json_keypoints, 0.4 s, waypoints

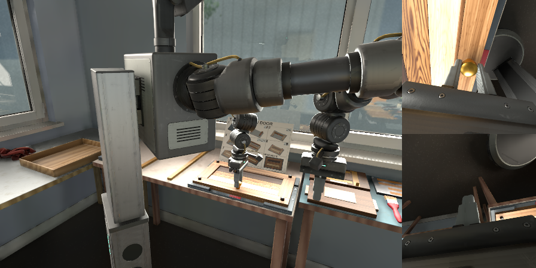R 381 -344 211, 0 0 -100, -59 81 0, 0. L 382 37 63, 1 -1 -100, -83 -55 0, 29. Base. Camera -206 -734 593, 44 85 -30, 89 -46 0
{"right": {"points": [381.3, -344.8, 331.2, 387.1, -352.5, 211.1, 375.2, -336.4, 211.2]}, "left": {"points": [381.4, 38.1, 182.5, 361.7, 23.0, 62.6, 402.8, 50.2, 62.5]}, "base": [0.0, 0.0, 0.000]}

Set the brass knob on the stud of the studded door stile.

{"right": {"points": [380.8, -344.8, 331.4, 386.7, -352.6, 211.4, 374.8, -336.4, 211.4]}, "left": {"points": [380.3, 38.1, 182.3, 372.2, 40.4, 62.2, 391.2, 34.1, 62.5]}, "base": [0.1, 0.0, 0.000]}
